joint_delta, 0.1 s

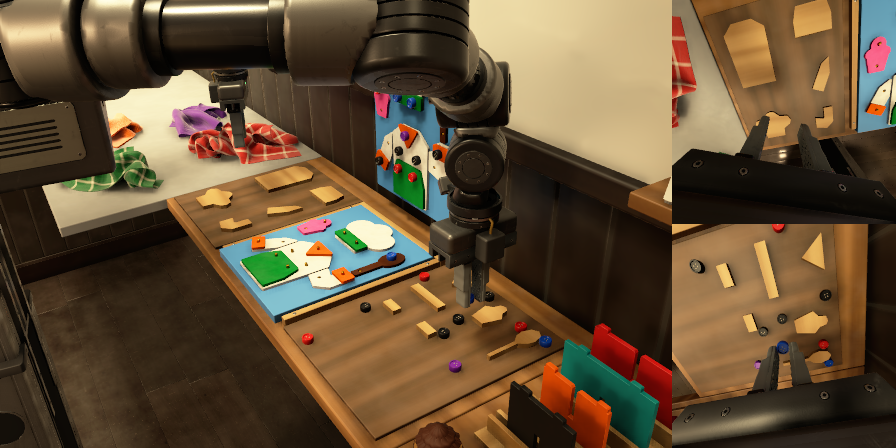R joints 94 33 -124 87 -58 4 -134, 555 -312 75, 0 0 -100, 99 14 0, 16. L joints 105 37 -125 137 -64 -10 -12, 365 262 149, 0 0 -100, -28 -96 0, 41. Torso joints 892. Base. Camera 152 -964 607, 27 83 -48, 94 -34 -6

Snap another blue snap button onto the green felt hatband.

R489452526539484473581484 L500500500501500499501500 B500500500
